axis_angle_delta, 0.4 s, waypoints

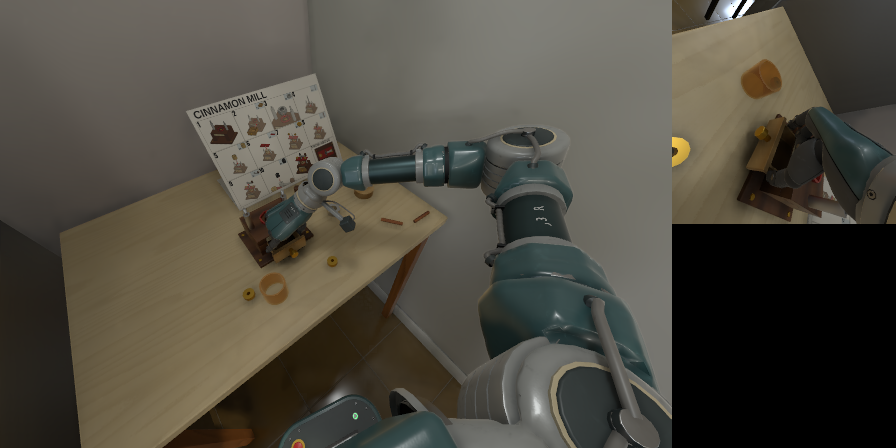R 516 -62 45, 34 9 -94, -26 97 0, 48, tips 15 7 125, 15 96 127, 6 45 63, -10 43 56, -22 41 51. Base. Camera 124 -34 557, 59 -25 -77, -40 -92 0

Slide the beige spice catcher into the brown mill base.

position: 0.3 0.0 0.1; gripper: 3.4; thumb: -0.1 0.5 0.0; index: 0.0 -0.4 0.0; middle: 0.0 0.0 0.0; ring: 0.0 -0.1 0.0; little: 0.1 0.0 0.0
base: 0.0 0.0 0.0
